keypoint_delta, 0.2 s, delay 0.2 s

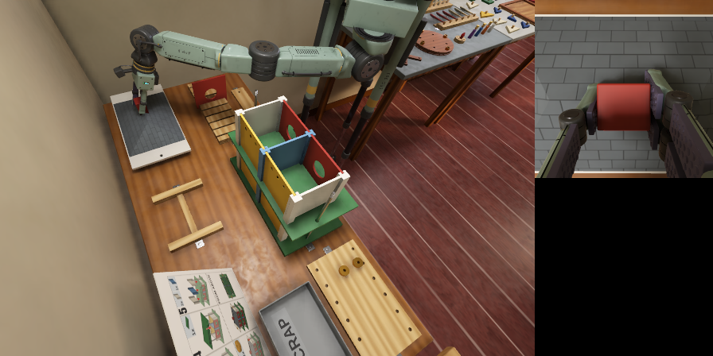R -419 676 731, -33 93 -18, -47 0 88, 35. Base. Camera 771, 6 84 54, 100 -7 0

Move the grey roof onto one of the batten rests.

R500502500510500481490500520 B500500500
